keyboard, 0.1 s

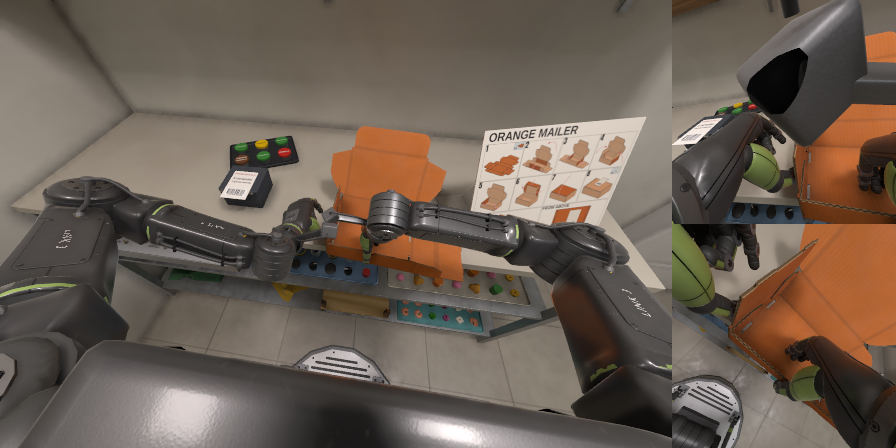R 78 514 273, -4 95 -32, 12 32 94, 50, tips 15 39 125, 19 106 124, 3 101 124, -13 107 122, -28 104 102. L -36 464 351, 41 83 37, 22 30 -93, 26, tips 16 -20 124, 15 -77 125, 6 -44 74, -10 -40 66, -21 -40 59. Base. Head 8 54. Camera 1408, 0 81 59, 100 0 0

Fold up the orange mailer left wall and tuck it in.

R> x2 L> d2 s1 k1 e3 j2 z8 thumb -1 1 0
